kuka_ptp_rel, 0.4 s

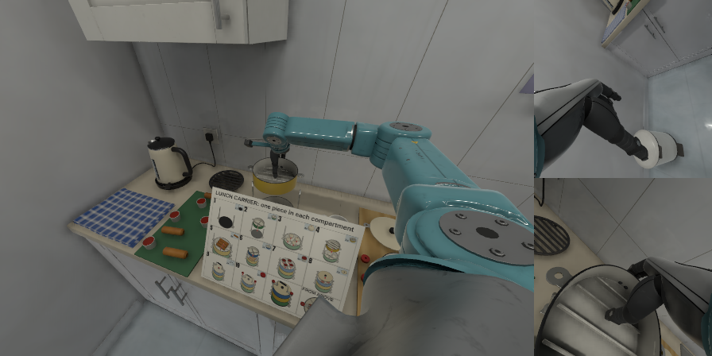R joints 81 69 -80 97 50 -87 88, 503 -483 223, -3 3 -100, 52 -85 -4, 56, tips 16 10 125, 24 81 125, 7 81 125. L joints -35 33 59 102 79 -73 -67, 219 585 98, 7 18 -98, -91 42 1, 72, tips 15 12 123, 15 -105 124, 6 -43 74. Torso joints 375. Base. Head -43 38. Camera 110 -59 631, 58 -54 -61, -68 -73 0

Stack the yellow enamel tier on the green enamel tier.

R: PTP_REL {A1 -1.46, A2 -0.01, A3 -0.46, A4 0.15, A5 -1.00, A6 1.51, A7 0.77}
R: GRIP(40.7)
SET_base({forward 0.1, left 0.1, turn_left -0.02})
